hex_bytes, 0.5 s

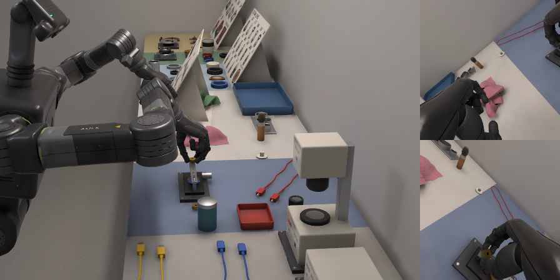R -47 665 1549, 0 100 0, 97 0 26, 11, tips 16 32 124, 24 58 125, 6 57 125, -10 40 60, -21 40 54. L -161 595 1786, 0 100 0, -99 0 -10, 22, tips 17 -21 107, 17 -72 107, 6 -43 75, -10 -40 66, -22 -39 60. Base. Camera 733, 0 37 93, 100 0 0

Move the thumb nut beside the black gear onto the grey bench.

8057F97A5801802728FFF7F38027FF8008008008037EC7FA7FB8107E17F980D7DD800800800800800800C53800800800800800800800800800800800800800800800800800800
